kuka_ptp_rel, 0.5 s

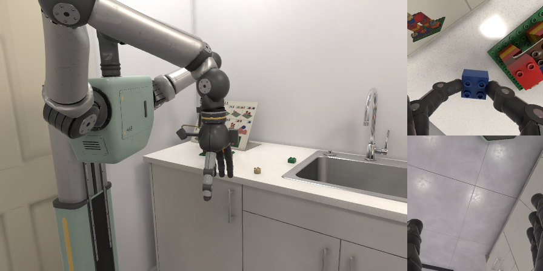R joints -33 144 40 120 -60 33 73, 463 -231 198, 0 0 -100, 0 100 0, 126, tips 0 -75 145, 23 74 147, 0 74 147, -23 74 147. L joints 123 41 87 87 70 24 -105, 166 760 124, -1 3 -100, 48 -88 -3, 25, tips 0 21 144, 23 -89 140, 0 -21 146, -23 -89 140. Torso joints 759. Base. Camera 633 -903 468, -27 94 -22, 96 27 -3

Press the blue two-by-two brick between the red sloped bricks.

R: PTP_REL {A1 -0.16, A2 0.10, A3 0.04, A4 -0.04, A5 0.07, A6 -0.08, A7 0.09}
L: PTP_REL {A1 1.03, A2 -12.46, A3 2.04, A4 9.08, A5 -0.61, A6 1.52, A7 -34.51}
L: GRIP(9.7)
L: SET_index({index_x 0.0, index_y -1.5, index_z -1.5})
L: SET_ring({ring_x 0.0, ring_y 8.1, ring_z 4.6})
SET_torso({t1 0.8})
